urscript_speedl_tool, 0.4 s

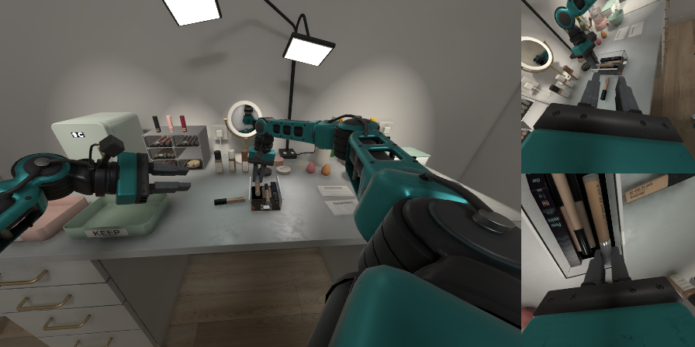R -12 351 601, -15 99 -1, -99 -15 -3, 17. L -185 211 359, 76 34 55, 27 60 -75, 30. Camera 404, 0 48 88, 100 0 0

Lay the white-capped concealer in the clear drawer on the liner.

speedl(in_tool([-0.009, -0.006, 0.064, 0.00, 0.00, 0.00]), a=5) # right
rq_move(226) # right
speedl(in_tool([0.000, 0.000, 0.000, 0.00, 0.00, 0.00]), a=5) # left
rq_move(172) # left
